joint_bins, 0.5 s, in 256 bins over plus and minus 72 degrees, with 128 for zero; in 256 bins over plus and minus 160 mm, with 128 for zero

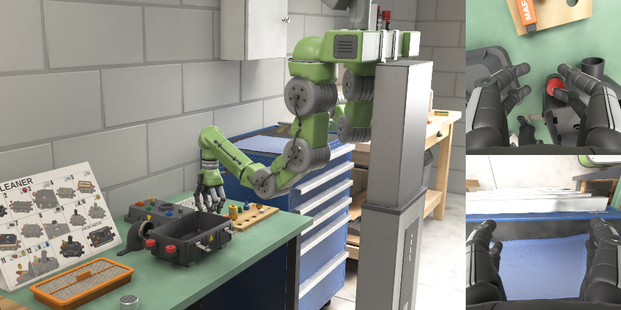R joints 47 16 82 19 110 160 -27, 418 -561 1061, 0 0 -100, 0 100 0, 126, tips 18 -74 147, 18 74 147, -18 74 147, -18 -74 147. L joints -13 2 36 76 117 150 117, 497 101 868, 1 2 -100, -97 25 0, 37, tips 18 27 147, 18 -26 147, -18 -26 146, -18 23 140. Torso joints 722. Base. Camera -571 1535 1480, 55 -81 -23, -83 -56 1

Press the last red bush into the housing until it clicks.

129 127 129 128 128 128 127 255 128 128 128 128 128 128 128 128 128 128 128 128 123 124 148 119 112 146 111 61 128 125 128 128 131 128 128 130 128 128 123 125 128 128 128 128
